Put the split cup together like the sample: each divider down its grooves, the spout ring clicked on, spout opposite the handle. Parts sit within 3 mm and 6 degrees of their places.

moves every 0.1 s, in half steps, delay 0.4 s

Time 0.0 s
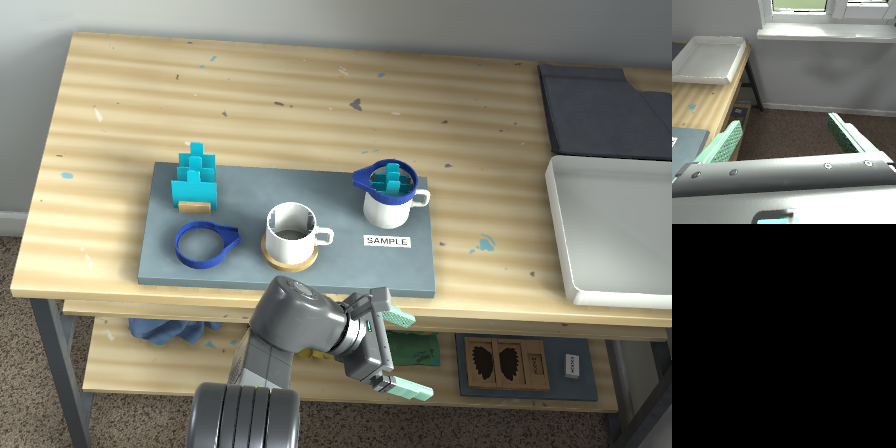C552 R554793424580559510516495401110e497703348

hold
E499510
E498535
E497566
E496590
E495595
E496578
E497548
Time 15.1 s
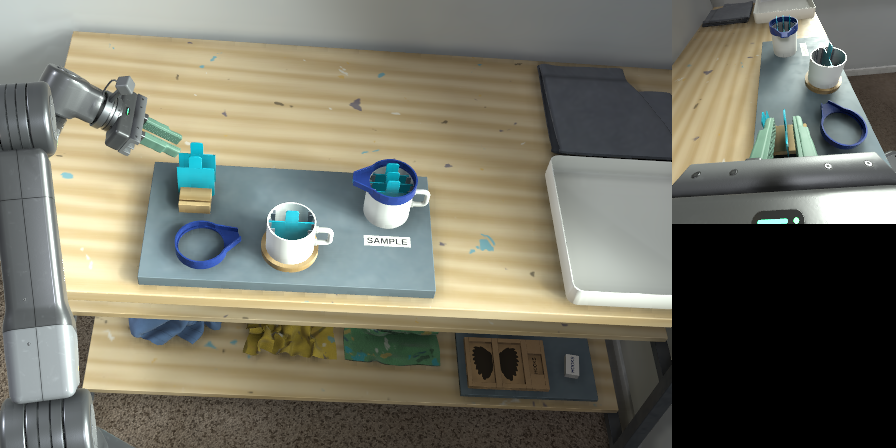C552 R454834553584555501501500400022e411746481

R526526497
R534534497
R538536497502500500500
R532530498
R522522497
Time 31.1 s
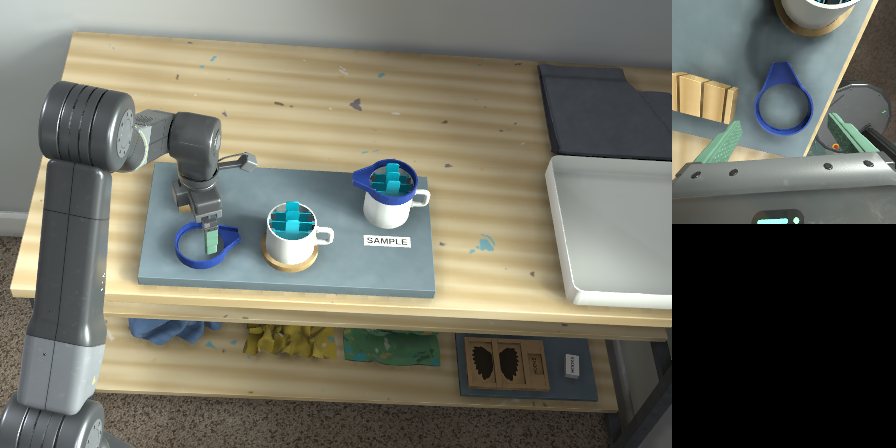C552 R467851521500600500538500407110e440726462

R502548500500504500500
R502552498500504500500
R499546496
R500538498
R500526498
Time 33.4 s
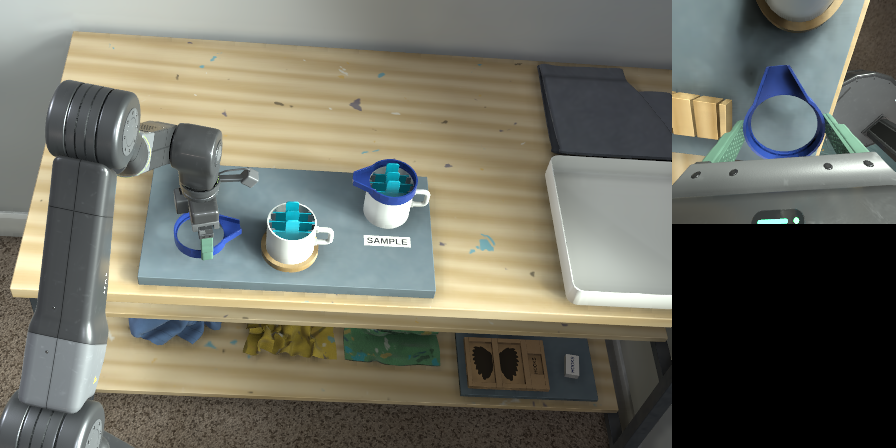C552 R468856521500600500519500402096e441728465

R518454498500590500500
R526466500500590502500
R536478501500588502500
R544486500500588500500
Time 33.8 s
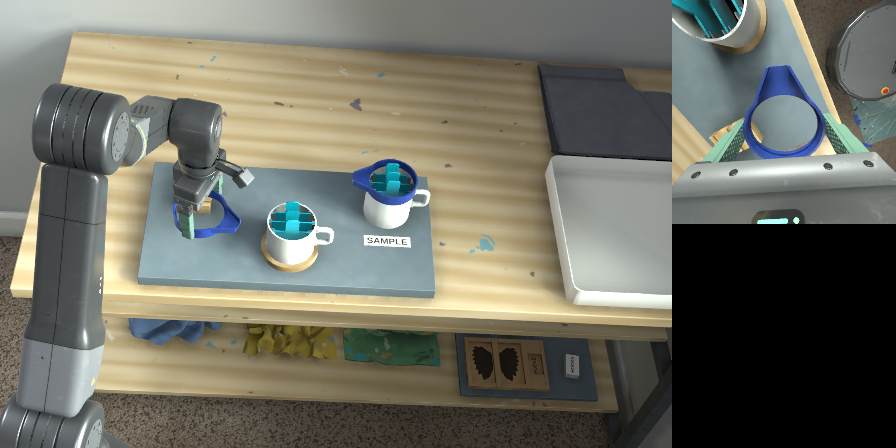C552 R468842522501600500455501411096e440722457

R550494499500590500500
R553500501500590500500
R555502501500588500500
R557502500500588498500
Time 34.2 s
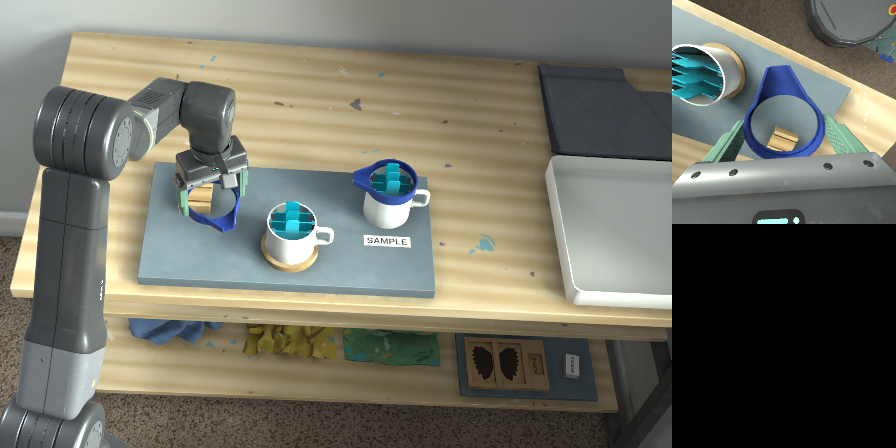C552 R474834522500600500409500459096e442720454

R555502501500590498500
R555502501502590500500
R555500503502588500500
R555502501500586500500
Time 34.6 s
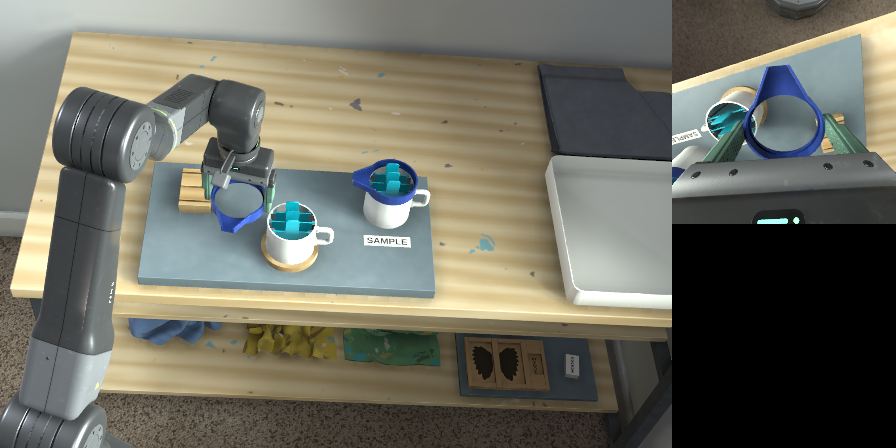C552 R485834523500600500404500527096e448723456

R553502501500584500500
R542500500502570498500
R530500500500550498500
R516498500500530500500
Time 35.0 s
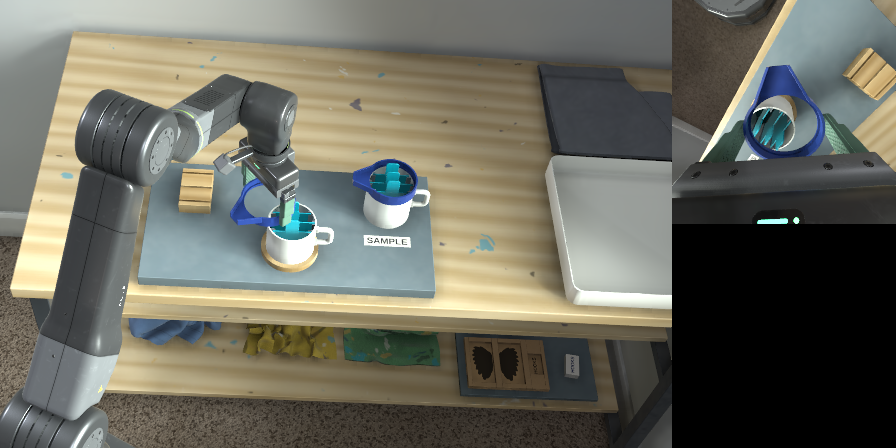C552 R498834523500600500443500582096e454726458

R506498499
R500498498500502500500
hold
hold
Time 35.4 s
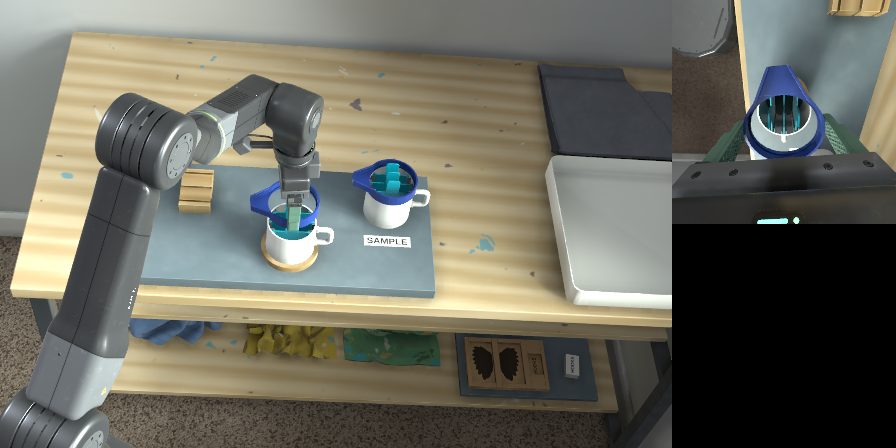C552 R507835524501600500492500600096e459729460

hold
hold
R498500498
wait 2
R498498498
hold
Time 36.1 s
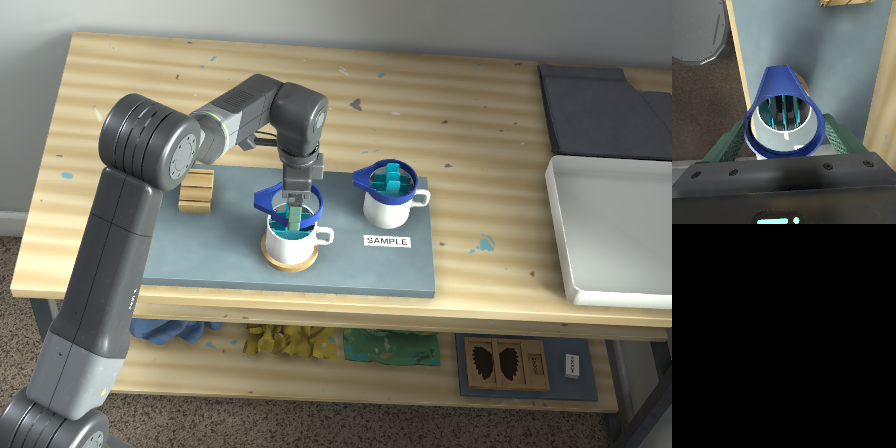C552 R508835524500600500497500600096e459729460

R498500498502500498500
R494514499501500492500
R490530499500500486500
R492538499500500484500
R496536499500500488500
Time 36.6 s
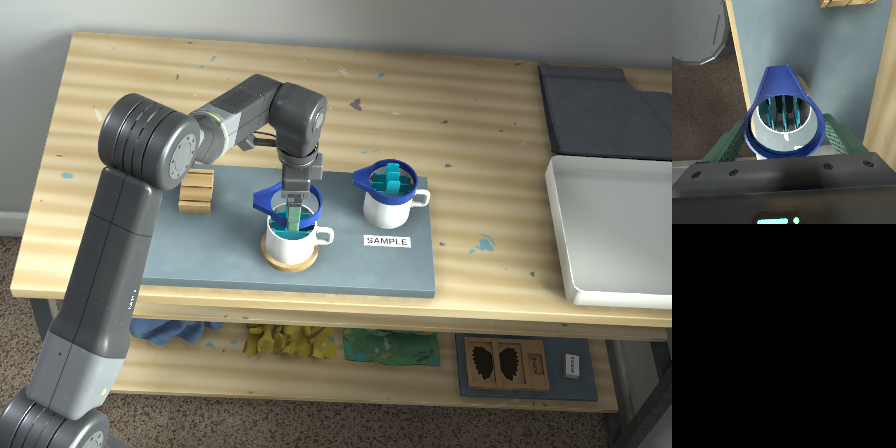C552 R508835524500600500497500600096e459729460

R500528498
R502518498502500500500
R504510497501500508500
R504506497500500514500
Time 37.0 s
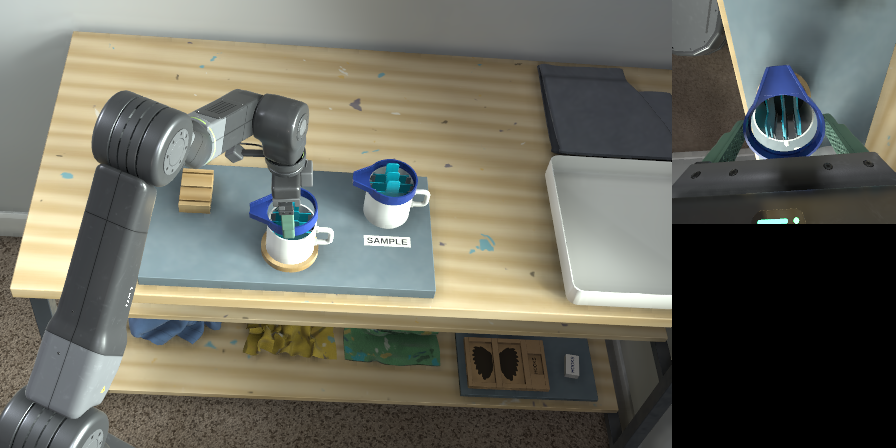C552 R507842524510599500497500600096e457730462

R504504497500500514500
R500506498500500512500
R498510498
R498518498500500502500
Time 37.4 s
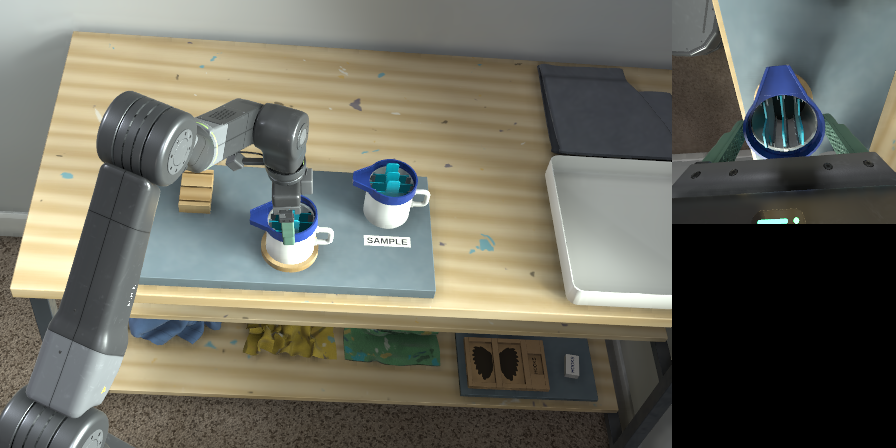C552 R507846524507600500497500600096e458732464

R498526498
R498534498
R498536498
R498534498
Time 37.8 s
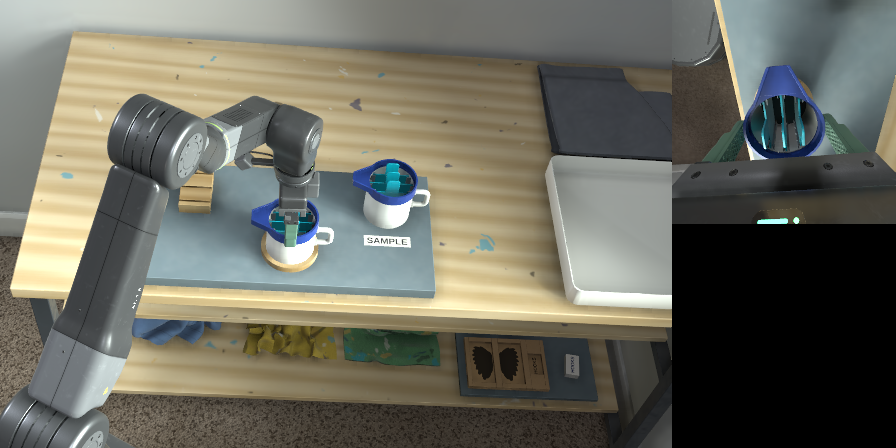C552 R507847524500600500497500600096e461733465

R498520498
R498506498
R498496498
R497488496
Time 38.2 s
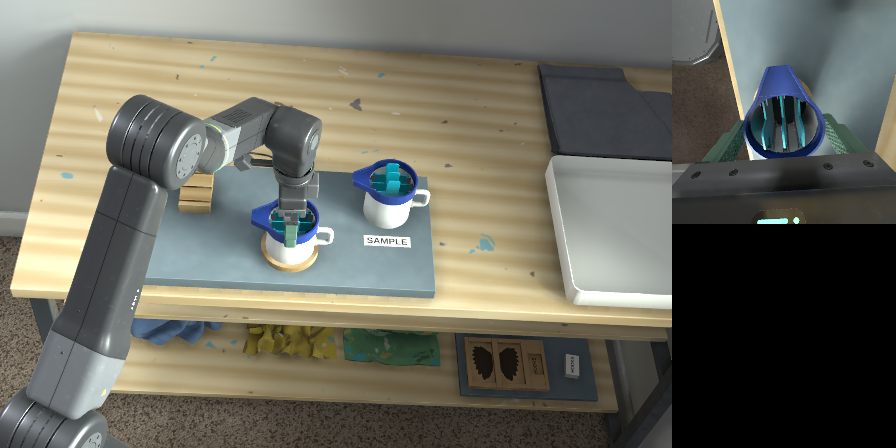C552 R507847524501600501497499600096e461734465

R498486498
hold
hold
hold
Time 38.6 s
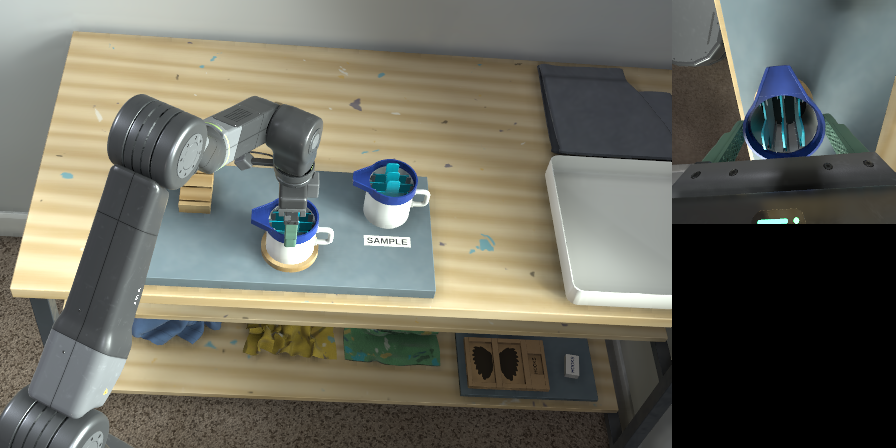C552 R507847524500600500497500600096e461734465

R498484498
R498470498
R500460498
R500460498
R500466498
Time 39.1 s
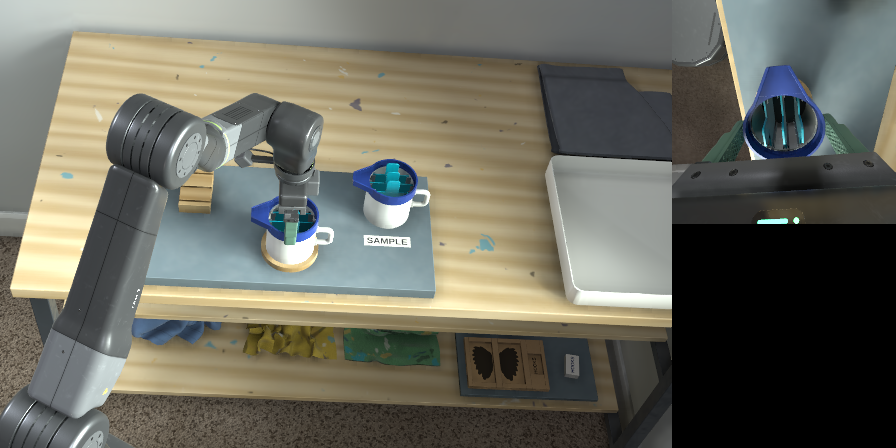C552 R507846524500600500497500600096e461733464

R500476498
R500486498
hold
hold
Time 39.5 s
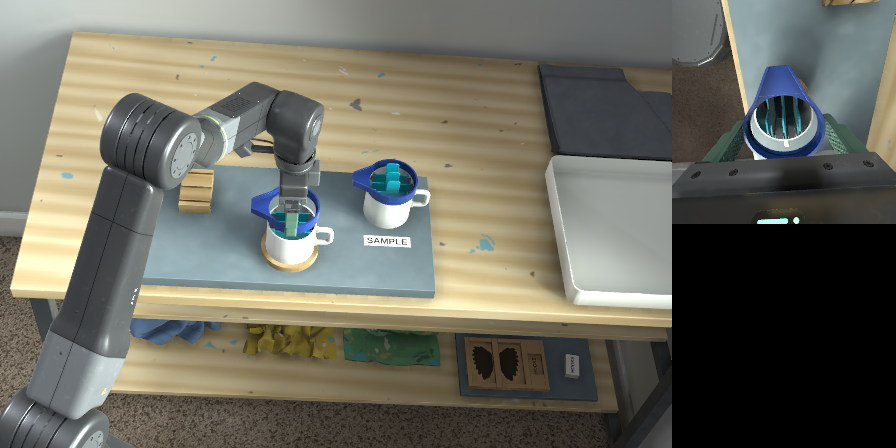C552 R507838524500600500497500600096e459730461

hold
R498518498501500492500
R496536499500500484500
R496540499500500484500
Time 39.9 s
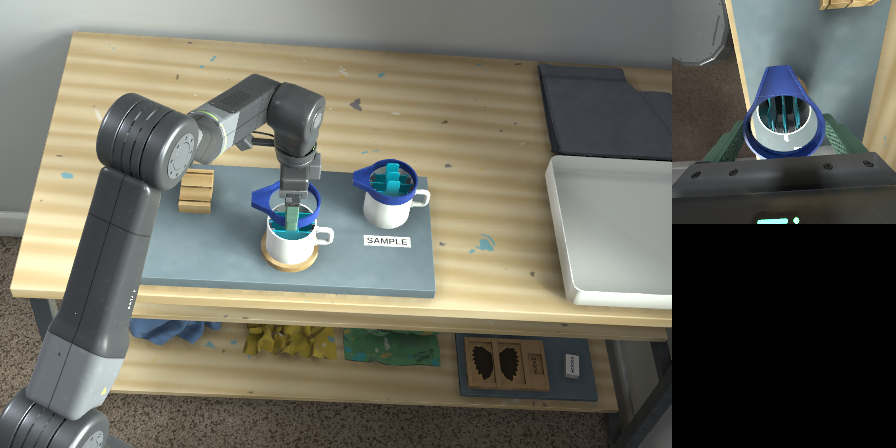C552 R507835524500600500497500600096e459729460

R496538499500500488500
R500528498
R502516498500500500500
R504510497501500508500
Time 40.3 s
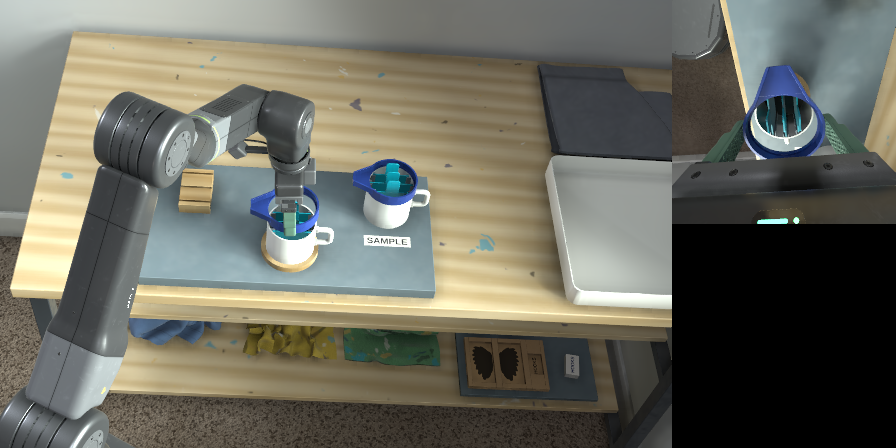C552 R507840524508600500497500600096e458729461

R504506497500500514500
R502506498500500514500
R500508500502500512500
R498512498
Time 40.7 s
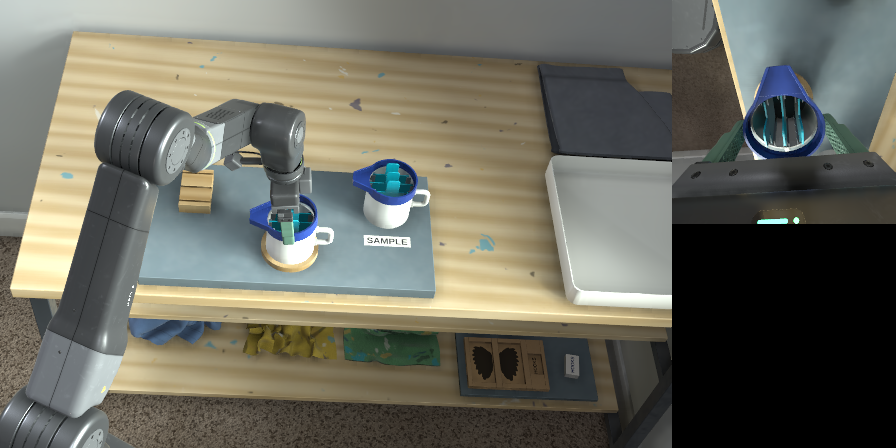C552 R507846524510599500497500600096e457731464

R497520496500500502500
R498532498
R498542498498500502500
R498544498
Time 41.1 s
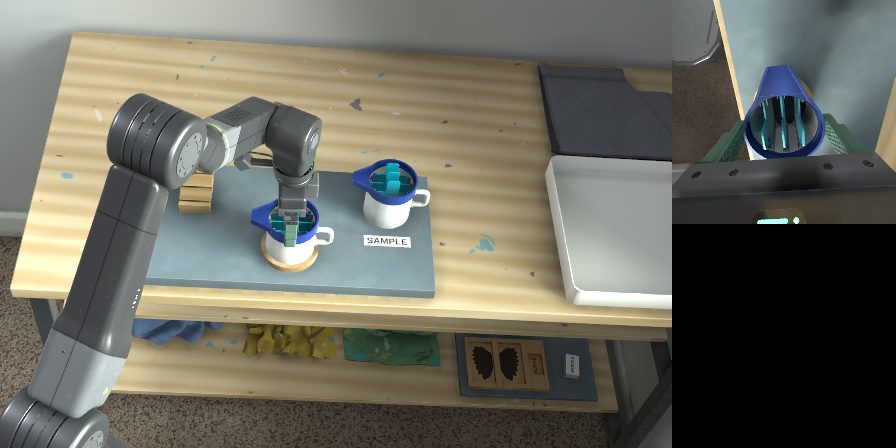C552 R507847524501600501497499600096e461733465

R498536498
R498514498
R498498498
R498488498
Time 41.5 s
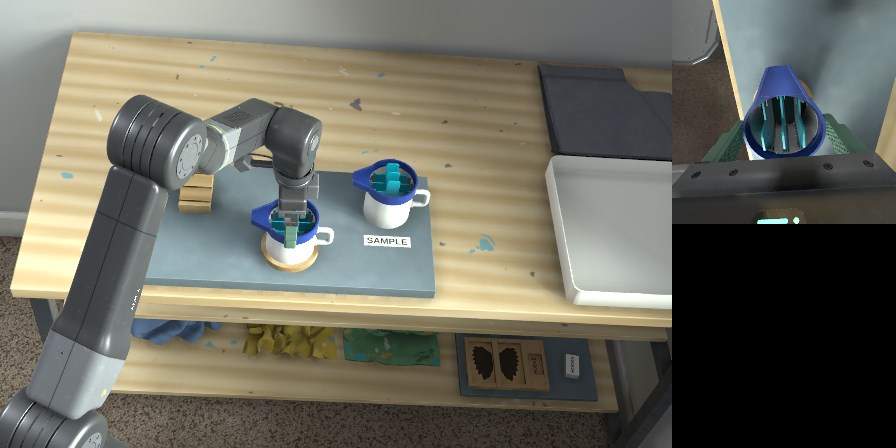C552 R507849524501600501497499600097e461734466

R498482498
R499484496
hold
hold
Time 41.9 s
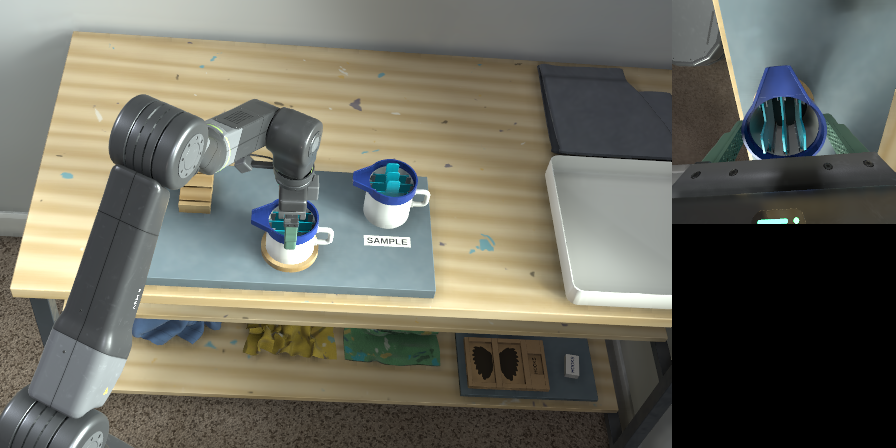C552 R507849524500600500497500600096e461734465

hold
R498502498
R498506498
R500508500
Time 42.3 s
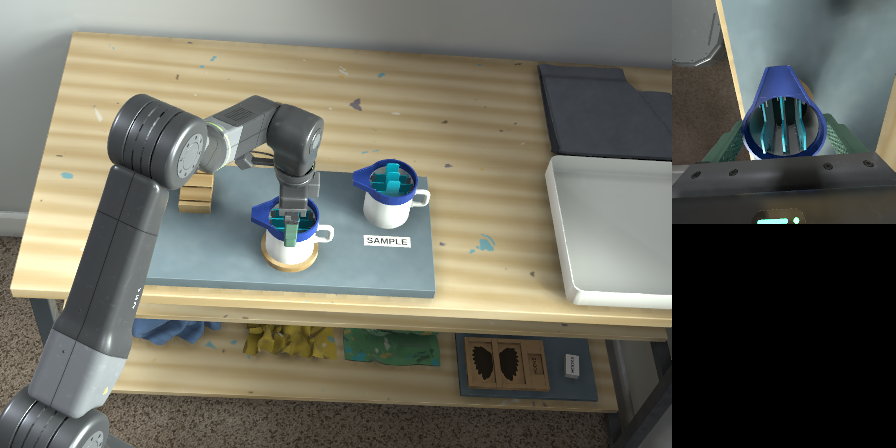C552 R507847524500600500497500600096e461733464

R500508498500500500514
hold
hold
hold
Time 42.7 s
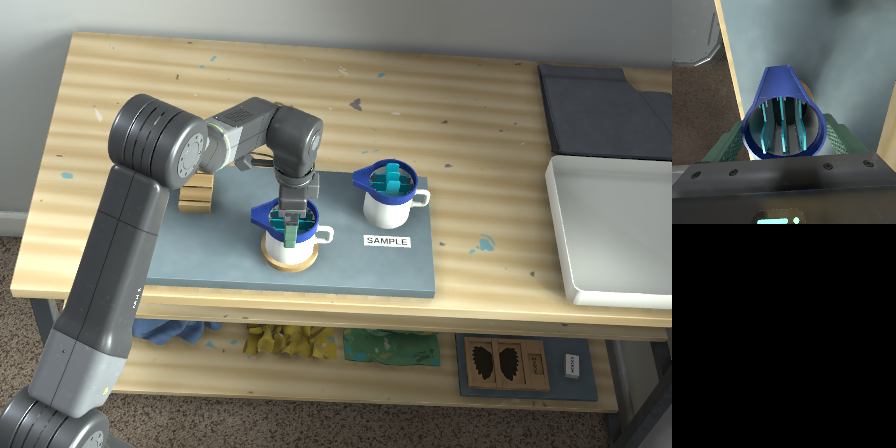C552 R507848524500600500497500600096e461734465

R500496500
R498476500
R498450498
R495424493
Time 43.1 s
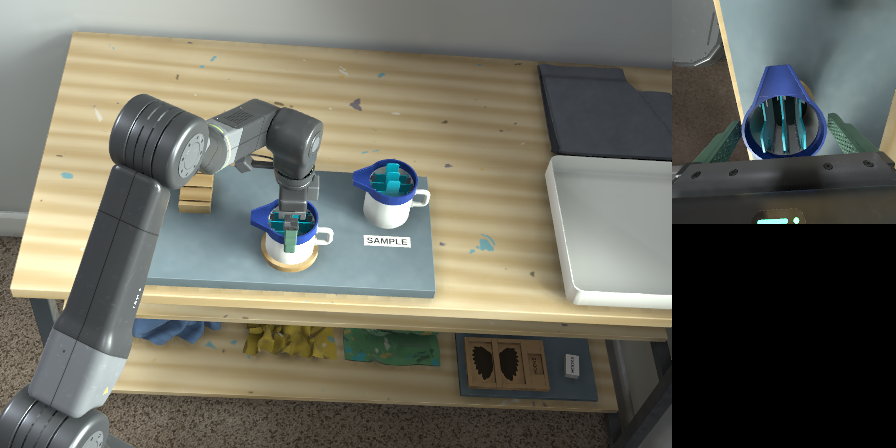C552 R507849524500600500497500600110e462734465

R492410485
R479420463
R466440444
R469462450
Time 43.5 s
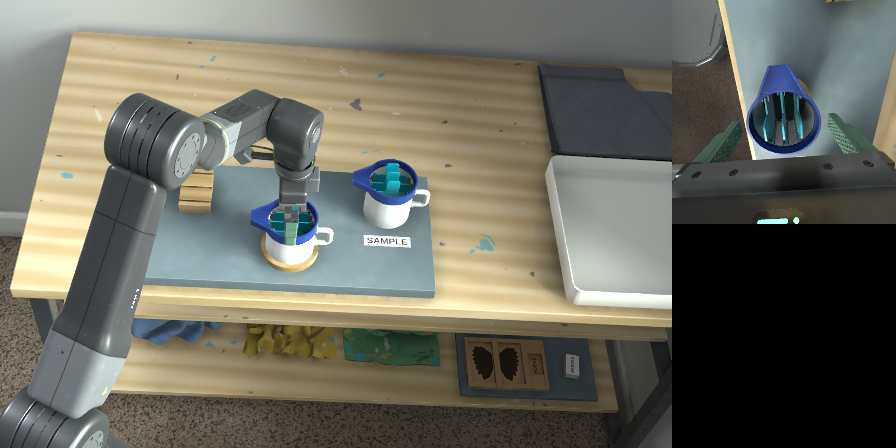C552 R507841524500600500497500600110e460732463

R479478466
R490490483
hold
hold
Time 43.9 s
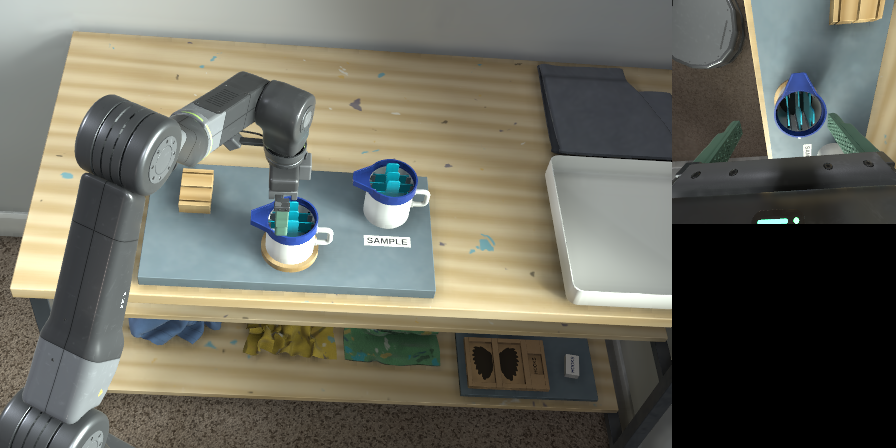C552 R502826515500600501497499600110e455722452

hold
hold
hold
hold
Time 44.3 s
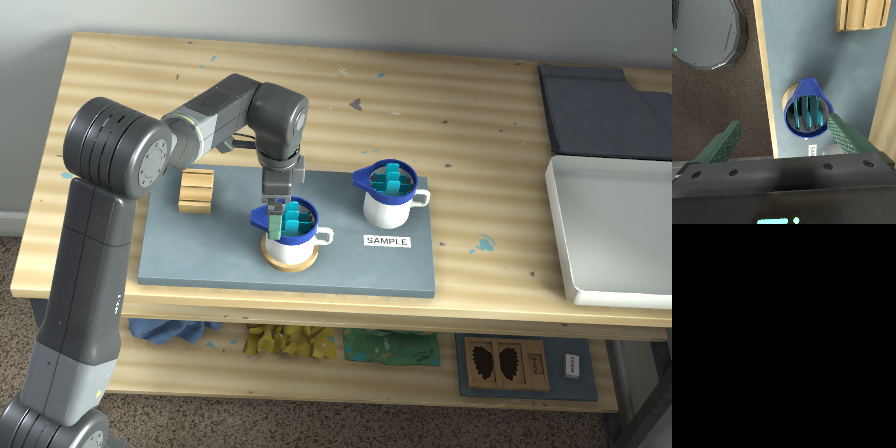C552 R500824512500600500497500600110e452718447

hold
hold
hold
hold
